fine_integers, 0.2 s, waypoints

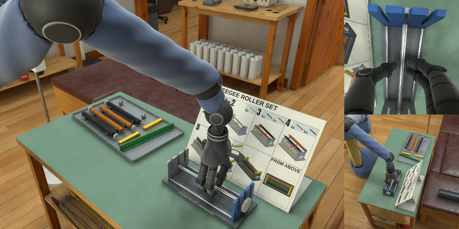R 243 -958 858, -1 -2 -100, -86 51 -1, 20, tips 0 -22 176, 15 21 178, -15 21 178. Base. Camera -484 -975 1548, 84 18 -51, 20 -98 -1
24334,-95786,85818,15417,-27195,238,2030,0,-2167,17633,1517,2119,17787,-1517,2106,17777,0,0,0

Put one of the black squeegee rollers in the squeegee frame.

24334,-95766,85823,15416,-27194,236,2387,0,-2391,17628,1517,2280,17785,-1517,2268,17776,3,0,1
